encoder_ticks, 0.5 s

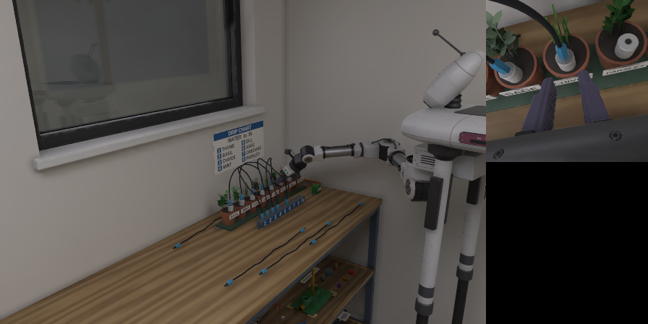R joints 44 97 -94 92 67 -52 47, 941 50 990, 68 14 -72, 21 -98 0, 26. Torso joints 650. Base. Camera -434 1386 1660, 75 -60 -28, -63 -77 -3
2549,3157,976,3096,2805,1458,2587,26,650,0,0,2048

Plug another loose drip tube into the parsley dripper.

2738,3205,1008,3350,2861,1431,2592,29,651,0,0,2048
